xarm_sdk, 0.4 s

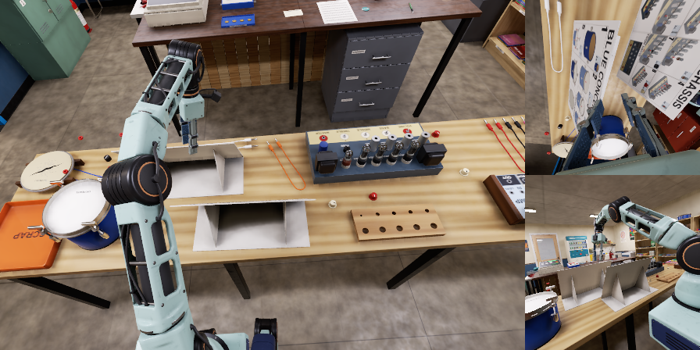R 625 52 306, -13 23 -97, -87 -50 0, 42. Base. Camera 30 -189 945, 57 2 -82, -5 -100 -6
arm.set_servo_cartesian([624.9, 52.3, 306.3, -179.8, 15.0, -60.1])
arm.set_gripper_position(259)
base.move(0.0, 0.0, 0.0)

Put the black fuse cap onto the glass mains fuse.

arm.set_servo_cartesian([624.5, 51.7, 306.6, -179.8, 15.0, -60.1])
base.move(-5.7, 20.6, 0.0)
